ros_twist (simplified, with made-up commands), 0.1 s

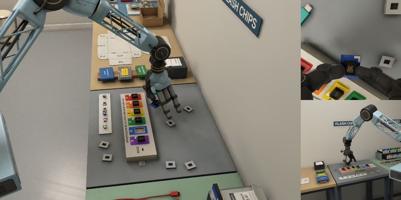R 797 111 66, 0 0 -100, 24 -97 0, 18, tips 0 -23 158, 30 110 168, 0 18 160, -30 110 169. Camera 258 -768 899, 39 68 -62, 87 -49 1

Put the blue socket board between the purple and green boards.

twist: {linear: {x: -0.091, y: -0.060, z: 0.032}, angular: {x: -0.02, y: -0.03, z: 1.69}}
gripper: {position: 0.003}
thumb: {thumb_x: 0.000, thumb_y: 0.000, thumb_z: 0.000}
index: {index_x: 0.000, index_y: 0.000, index_z: 0.000}
middle: {middle_x: 0.000, middle_y: 0.000, middle_z: 0.000}
ring: {ring_x: 0.000, ring_y: 0.000, ring_z: 0.000}
